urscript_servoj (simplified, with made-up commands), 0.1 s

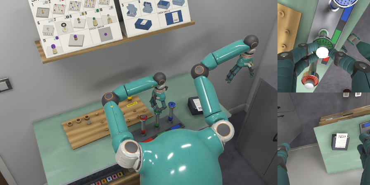R joints 133 23 79 89 61 114 -4, 341 -490 405, 0 0 -100, 0 100 0, 126, tips 0 -75 146, 12 74 147, -12 74 147. L joints 110 32 -66 93 -82 98 -61, 426 -37 197, 0 -1 -100, -84 -54 0, 17, tips 0 17 145, 12 -18 147, -12 -17 146. Torso joints 453. Base. Camera -671 374 1376, 72 -19 -67, -26 -96 -1
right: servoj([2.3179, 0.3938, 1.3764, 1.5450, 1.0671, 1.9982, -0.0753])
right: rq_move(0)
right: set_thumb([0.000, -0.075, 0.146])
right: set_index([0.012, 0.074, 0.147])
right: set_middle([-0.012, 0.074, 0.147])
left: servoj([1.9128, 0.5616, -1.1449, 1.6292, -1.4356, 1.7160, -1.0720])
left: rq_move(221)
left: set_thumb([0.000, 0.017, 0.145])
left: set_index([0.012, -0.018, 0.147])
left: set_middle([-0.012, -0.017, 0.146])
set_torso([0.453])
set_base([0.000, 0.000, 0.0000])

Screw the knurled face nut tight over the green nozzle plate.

left: servoj([1.8946, 0.5584, -1.1215, 1.6294, -1.4466, 1.7315, -1.5329])
left: rq_move(251)
left: set_thumb([0.000, 0.005, 0.140])
left: set_index([0.012, -0.007, 0.143])
left: set_middle([-0.012, -0.008, 0.144])
